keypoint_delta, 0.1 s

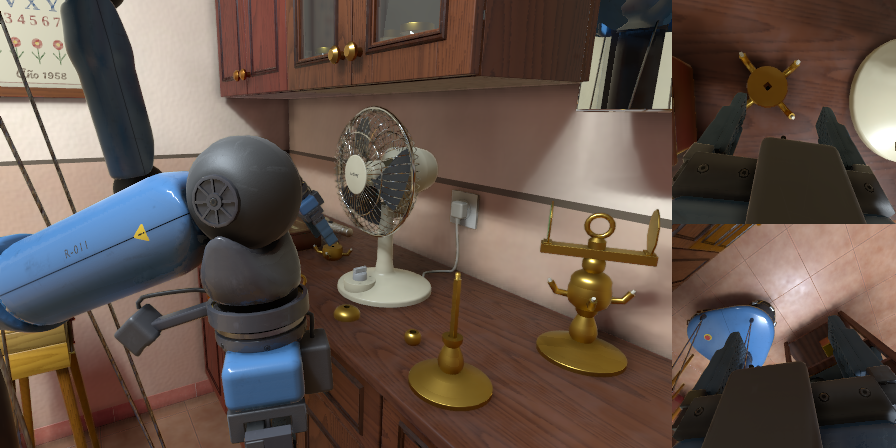R -41 275 275, 8 99 -6, 15 -7 -99, 94. L -30 313 1098, 50 84 21, 41 -2 -91, 80. Base. Camera 389, 0 25 97, 100 0 0

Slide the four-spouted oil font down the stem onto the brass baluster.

R500500500 L507508520501501515490496509 B500500500
